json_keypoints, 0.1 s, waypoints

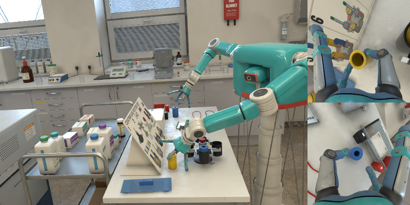R 326 -564 109, 60 -11 -79, -17 -98 1, 57, tips 0 -35 123, 96 0 109, 0 35 123, -96 0 108. L 658 109 65, 38 -53 -76, -82 -57 -1, 37, tips 0 25 123, 92 0 112, 0 -25 123, -93 0 112. Base. Camera 1091 1239 679, -30 -91 -28, -94 33 -8
{"right": {"points": [254.0, -550.5, 204.2, 333.1, -525.8, 109.2, 319.7, -601.8, 109.6], "thumb": [0.0, -35.2, 123.0], "index": [96.0, 0.0, 108.6], "middle": [0.0, 35.4, 122.9], "ring": [-95.7, 0.0, 108.5]}, "left": {"points": [612.4, 172.8, 156.2, 634.4, 92.7, 65.1, 681.1, 125.3, 65.4], "thumb": [0.0, 25.4, 123.3], "index": [92.4, 0.0, 111.9], "middle": [0.0, -24.9, 123.3], "ring": [-92.7, 0.0, 111.7]}, "base": [0.0, 0.0, 0.000]}

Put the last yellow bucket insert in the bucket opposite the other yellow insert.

{"right": {"points": [253.2, -551.1, 204.9, 331.9, -525.8, 109.8, 319.3, -601.8, 110.3], "thumb": [0.0, -34.5, 122.9], "index": [95.6, 0.0, 108.6], "middle": [0.0, 35.0, 122.9], "ring": [-95.7, 0.0, 108.4]}, "left": {"points": [612.4, 173.0, 160.1, 641.0, 97.2, 69.2, 674.5, 120.8, 69.3], "thumb": [0.0, 10.3, 116.7], "index": [88.4, 0.0, 114.9], "middle": [0.0, -1.9, 112.3], "ring": [-88.7, 0.0, 114.7]}, "base": [0.2, 0.0, 0.000]}
